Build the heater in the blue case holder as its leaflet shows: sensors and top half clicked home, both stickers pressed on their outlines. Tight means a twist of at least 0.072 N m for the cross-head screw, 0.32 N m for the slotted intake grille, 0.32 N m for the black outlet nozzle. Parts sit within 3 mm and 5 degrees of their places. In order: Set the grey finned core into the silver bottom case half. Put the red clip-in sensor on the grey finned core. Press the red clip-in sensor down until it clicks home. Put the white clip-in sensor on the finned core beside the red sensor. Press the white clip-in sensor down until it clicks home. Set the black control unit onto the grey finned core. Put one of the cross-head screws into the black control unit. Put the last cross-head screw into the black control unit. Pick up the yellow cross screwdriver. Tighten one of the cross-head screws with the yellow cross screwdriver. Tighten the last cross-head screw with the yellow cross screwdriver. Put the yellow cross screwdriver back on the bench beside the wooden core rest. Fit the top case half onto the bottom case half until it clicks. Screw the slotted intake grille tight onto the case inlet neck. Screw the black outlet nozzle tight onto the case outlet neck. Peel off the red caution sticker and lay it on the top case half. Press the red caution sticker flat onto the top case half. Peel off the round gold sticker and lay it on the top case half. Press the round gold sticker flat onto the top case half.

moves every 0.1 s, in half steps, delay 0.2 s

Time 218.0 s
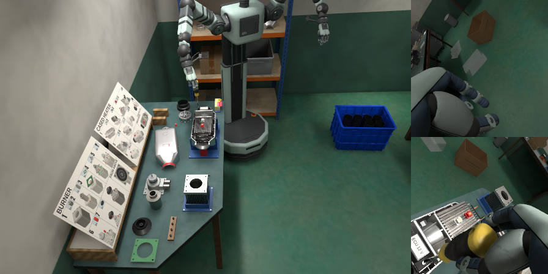C543 R468739605505600509541506409024t513519604i520557606m506554604r492536547e461660686 L664729689501600500494500600005t513474604i513448606m505464563r491466556e634638761

R506498501498386501500
R505498503501390502500e518600432
R502500509501428502500
R502496509500472497500
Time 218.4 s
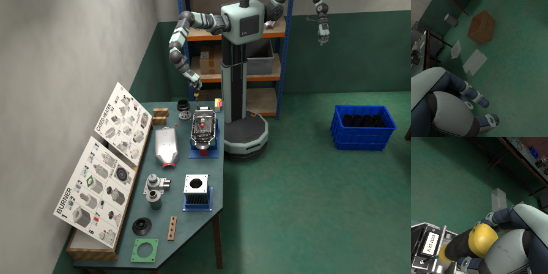C543 R469739604496600508596506473024t512519604i520557606m506554604r492536547e462679672 L664729689501600500494500600005t513474604i513448606m505464563r491466556e634638761

hold
hold
hold
hold
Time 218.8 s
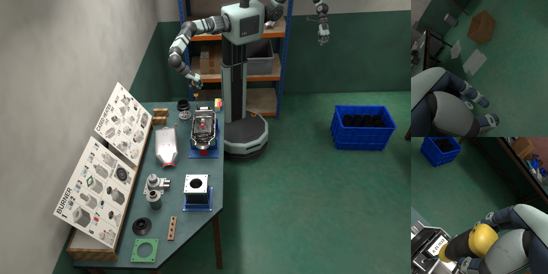C543 R468739604495600508600505495024t512519604i520557606m506554604r492536547e463682670 L664729689501600500494500600005t513474604i513448606m505464563r491466556e634638761

R504498502
R505496503
hold
hold
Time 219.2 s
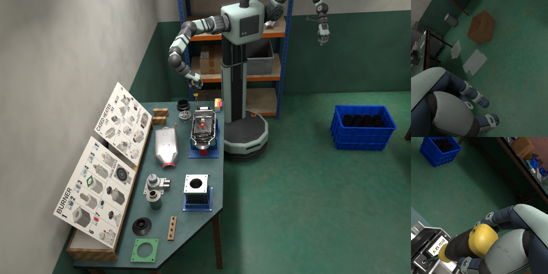C543 R469739604495600508600505494024t512519604i520557606m506554604r492536547e463682670 L664729689501600500494500600005t513474604i513448606m505464563r491466556e634638761

hold
R502498503
hold
R503502500
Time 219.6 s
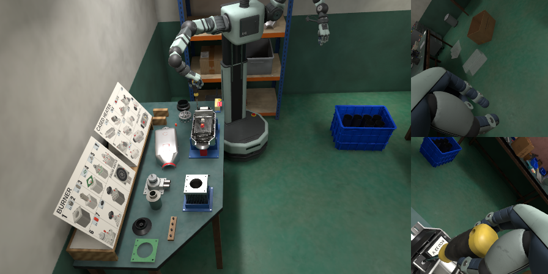C543 R469739604495600508600505494024t512519604i520557606m506554604r492536547e463682670 L664729689501600500494500600005t513474604i513448606m505464563r491466556e634638761

R503502500
hold
R501500504
R501502504
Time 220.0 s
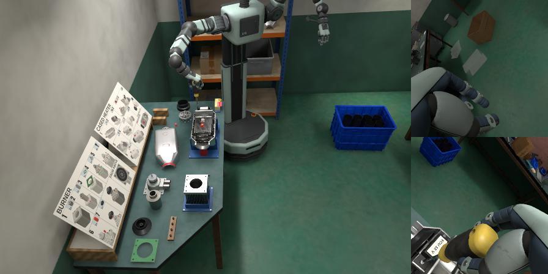C543 R469740604495600508600505494024t512519604i520557606m506554604r492536547e463683670 L664729689501600500494500600005t513474604i513448606m505464563r491466556e634638761

R501506504
R501510504
R501510504500518503500t504523493
R500504503500562503500
